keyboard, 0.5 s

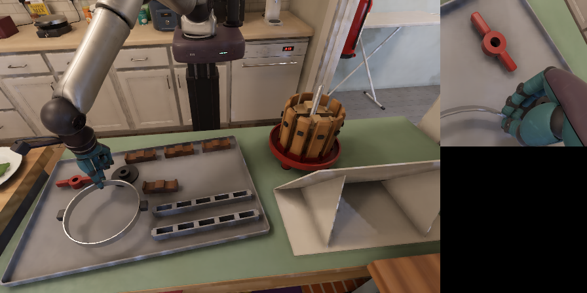R -347 491 379, 20 92 -35, -45 40 80, 0, tips 16 40 124, 23 54 124, 7 56 125, -10 41 57, -22 41 51. Base. Camera 1415, -1 68 73, 100 2 0

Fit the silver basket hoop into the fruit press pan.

> d56 r40 w8 q15 l1 thumb -1 0 1 ring -1 1 -1
